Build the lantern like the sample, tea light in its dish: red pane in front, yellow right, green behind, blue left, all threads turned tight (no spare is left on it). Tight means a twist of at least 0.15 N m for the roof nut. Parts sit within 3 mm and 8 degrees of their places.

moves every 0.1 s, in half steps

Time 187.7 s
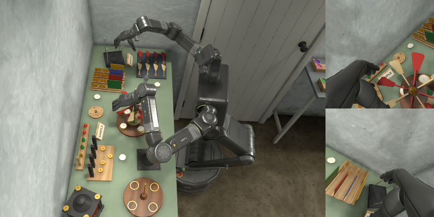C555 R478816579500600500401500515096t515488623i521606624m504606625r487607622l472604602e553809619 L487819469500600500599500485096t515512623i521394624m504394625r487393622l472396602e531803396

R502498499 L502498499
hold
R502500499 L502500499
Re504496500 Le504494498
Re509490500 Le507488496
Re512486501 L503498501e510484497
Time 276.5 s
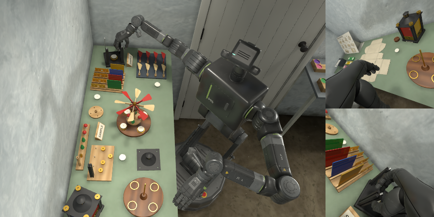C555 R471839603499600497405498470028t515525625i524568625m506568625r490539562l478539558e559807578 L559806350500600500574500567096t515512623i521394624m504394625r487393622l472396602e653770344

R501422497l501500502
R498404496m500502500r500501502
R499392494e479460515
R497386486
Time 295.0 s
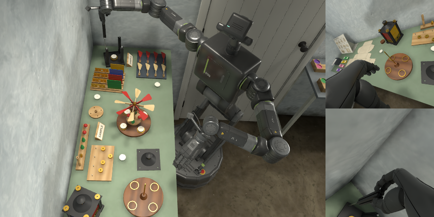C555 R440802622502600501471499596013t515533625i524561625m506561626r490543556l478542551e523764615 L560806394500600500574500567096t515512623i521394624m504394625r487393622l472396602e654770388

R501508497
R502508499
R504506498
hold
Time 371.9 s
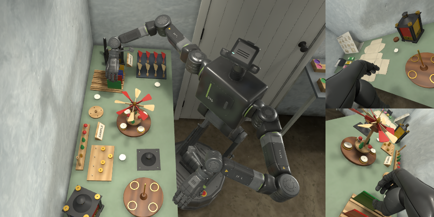C555 R466844542500600500495500400020t514529624i521564625m504564625r488565621l472567609e534769581 L559806352500600500574500567096t515512623i521394624m504394625r487393622l472396602e653770346

hold
hold
R502510499
R504524498
R504528498
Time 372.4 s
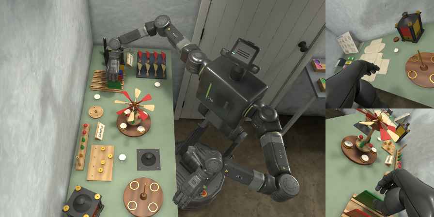C555 R466848542500600500494500400020t514529624i521564625m504564625r488565621l472567609e533769581 L559806352500600500574500567096t515512623i521394624m504394625r487393622l472396602e653770346

R502526499t501503500i500497500m500497500r500497500l500498500
R502524499t501506500i500495500m500495500r500495500l500496500
R501522497i500495500m500495500l500496500
R502512499t500505500i500494500m500495500r500495500l500496500
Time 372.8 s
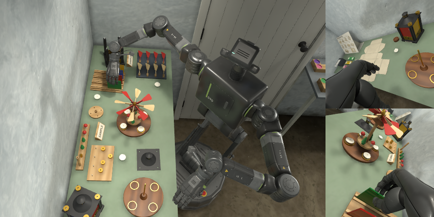C555 R466853542500600500495500400010t515534624i521559626m504560625r488560621l472563609e531770580 L559806352500600500574500567096t515512623i521394624m504394625r487393622l472396602e653770346

Rt500504500i500494500m500495500r500495500l500496500
Rt500504500i500494500m500495500r500495500l500496500
Rt500504500i500494500m500494500r500495500l500496500
Rt500504500m500495500r500495500l500496500
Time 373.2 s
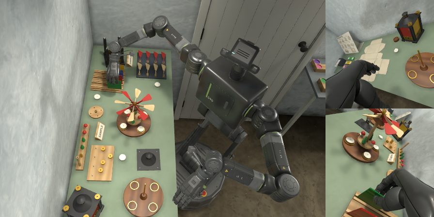C555 R466853542500600500494500400001t515538625i521553626m504554626r487554622l472559609e531770580 L559806352500600500574500567096t515512623i521394624m504394625r487393622l472396602e653770346

Rt500503499i500497499m500499499r500493500l500493500
Rt501509496i500495497m500499498l501492500
Rt501515494i499494497m501499498r500498499
Rt502518494m501498499r501498499
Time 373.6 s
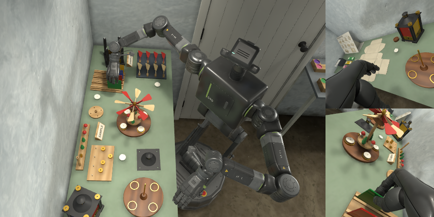C555 R466853542500600500495500400000t515537624i521550625m504552624r487551622l473551609e531770580 L559806352500600500574500567096t515512623i521394624m504394625r487393622l472396602e653770346

Rt502517494i499496498l500499500
R501496497t502516495i500497498
R501488497i500496498r500498499
R501474497499500498500
R502460499
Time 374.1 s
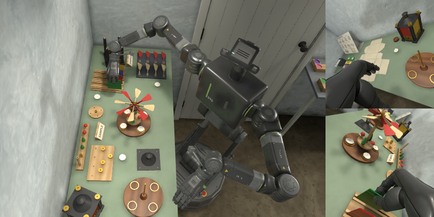C555 R466851542500600500495500400000t515537625i521550625m505552624r487551622l472550609e532770580 L559806352500600500574500567096t515512623i521394624m504394625r487393622l472396602e653770346

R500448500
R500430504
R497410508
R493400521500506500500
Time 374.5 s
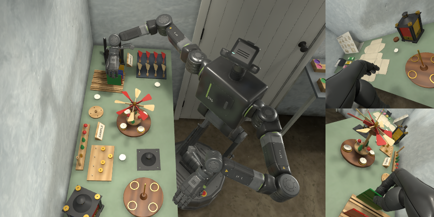C555 R466838543500600500495500400000t515537625i521550625m505552624r487551622l472550609e536768582 L559806352500600500574500567096t515512623i521394624m504394625r487393622l472396602e653770346

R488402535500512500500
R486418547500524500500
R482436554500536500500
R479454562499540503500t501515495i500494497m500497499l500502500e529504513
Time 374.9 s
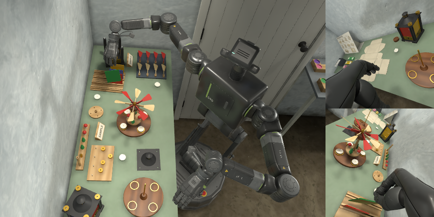C555 R463822550500600499483499402000t515542624i521549625m505551624r487550621l472550609e540767585 L559806352500600500574500567096t515512623i521394624m504394625r487393622l472396602e653770346

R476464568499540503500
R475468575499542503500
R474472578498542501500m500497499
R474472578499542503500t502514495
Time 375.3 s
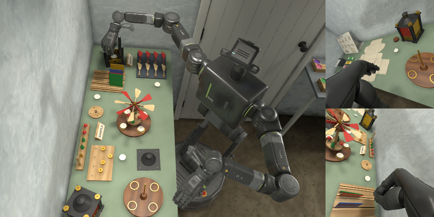C555 R458815567498600498452498412000t514542624i521549625m505550624r488549621l472552609e544767586 L559806352500600500574500567096t515512623i521394624m504394625r487393622l472396602e653770346

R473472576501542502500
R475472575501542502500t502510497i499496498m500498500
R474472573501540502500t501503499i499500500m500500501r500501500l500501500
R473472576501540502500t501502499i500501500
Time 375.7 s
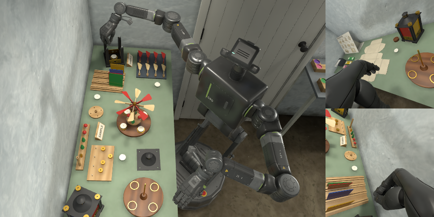C555 R452809583497600499429497430000t514541624i521549625m504550625r488549621l472552609e544766586 L559806352500600500574500567096t515512623i521394624m504394625r487393622l472396602e653770346

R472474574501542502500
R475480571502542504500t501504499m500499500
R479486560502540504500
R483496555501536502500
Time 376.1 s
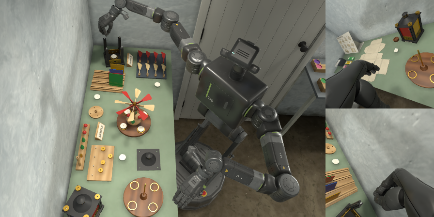C555 R448806596495600500413496450000t514540624i521549625m504550625r488550621l472553609e541764585 L559806352500600500574500567096t515512623i521394624m504394625r487393622l472396602e653770346

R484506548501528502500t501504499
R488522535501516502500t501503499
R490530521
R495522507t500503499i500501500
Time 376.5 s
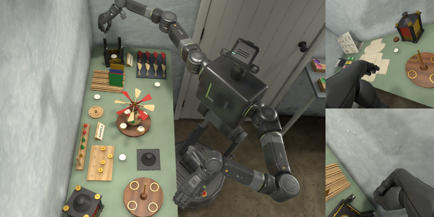C555 R445809605494600500406495465000t514540624i521549625m504550625r488550621l472553609e538765584 L559806352500600500574500567096t515512623i521394624m504394625r487393622l472396602e653770346

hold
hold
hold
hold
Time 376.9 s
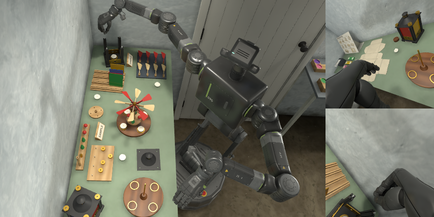C555 R444811606494600501406495465000t514540624i521549625m504549625r488550621l472553609e538766584 L559806352500600500574500567096t515512623i521394624m504394625r487393622l472396602e653770346

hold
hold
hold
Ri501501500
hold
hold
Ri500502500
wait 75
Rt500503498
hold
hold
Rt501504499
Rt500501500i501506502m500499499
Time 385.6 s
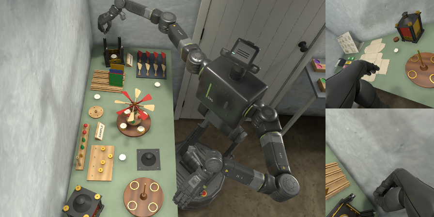C555 R444811606494600501406495465000t514539624i521549625m504549625r488550621l472553609e538766584 L559806352500600500574500567096t515512623i521394624m504394625r487393622l472396602e653770346

Rt499488503i501522505m500492489r501495495l501499499
Rt499471503i499536503m501488471r503485479l506489490
Rt497454500i498546499m503493457r503485458l510482471
Rt501462497i496534496m502501464r501498456l506487458
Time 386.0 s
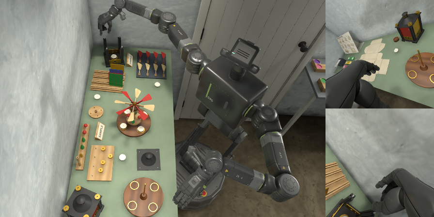C555 R444811606494600501406495465031t512514627i521580629m507537596r491535599l479541597e538766584 L559806352500600500574500567096t515512623i521394624m504394625r487393622l472396602e653770346

Rt502475496i495521496m500505480r500504470l501497465
Rt503488497i496513496l498504480
Rm499502497r500500497l499503492
Rr500500498
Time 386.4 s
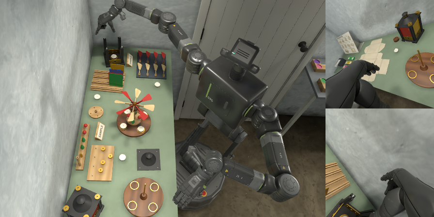C555 R444811606494600501406495465071t515488623i516604624m506542576r491539569l479539561e538766584 L559806352500600500574500567096t515512623i521394624m504394625r487393622l472396602e653770346

R502498495t500499500i499502499r499501497
R508506480499506498500t500501500i499500500r500500499
R515516463496510497500r500501499
R524528441491518496500
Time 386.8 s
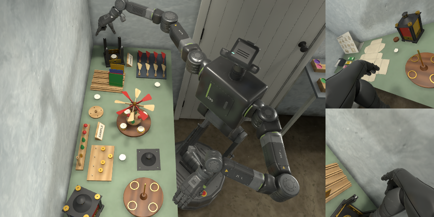C555 R445812603495600500405495469072t515487623i515605624m506543574r490539567l479539560e542765585 L559806352500600500574500567096t515512623i521394624m504394625r487393622l472396602e653770346

R530536425488524495500
R535544409487528493500
R538546403486530494500
R538548398487528496500
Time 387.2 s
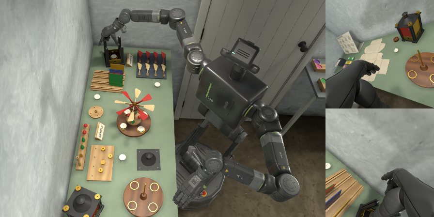C555 R451820589498600494401497484072t515488623i515605624m506543574r490540566l479539560e553761589 L559806352500600500574500567096t515512623i521394624m504394625r487393622l472396602e653770346

R538550398487524497500
R536550402487524497500
R533550410487526497500
R530556420487524497500
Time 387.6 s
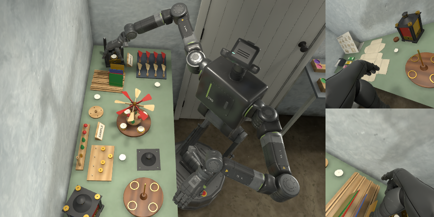C555 R460832567498599485400499504072t515488623i515605624m506543574r490540566l479539560e554752588 L559806352500600500574500567096t515512623i521394624m504394625r487393622l472396602e653770346

R525562434487518497500
R515556459493510499500
R507546479
R502526490
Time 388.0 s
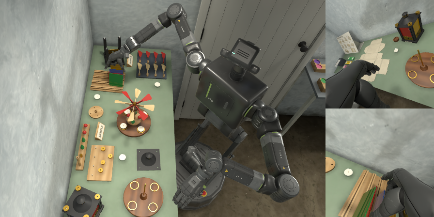C555 R463843558498598480401500512072t515488623i515605624m506543574r490540566l479539560e550753587 L559806352500600500574500567096t515512623i521394624m504394625r487393622l472396602e653770346

hold
hold
hold
R503502492508500498500
